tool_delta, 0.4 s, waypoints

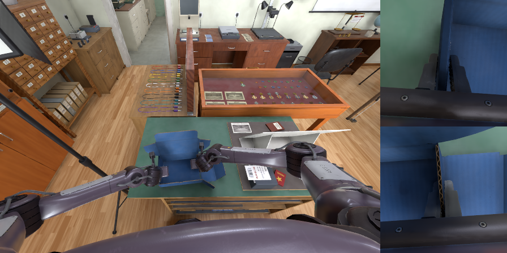R 53 770 346, -5 92 38, 99 0 13, 3. L -166 755 302, -3 88 47, 99 -2 12, 16. Base. Camera 787, 0 77 63, 100 0 0

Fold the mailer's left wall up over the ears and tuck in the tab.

R495500511501500499499 L495498509500499501494 B501500500
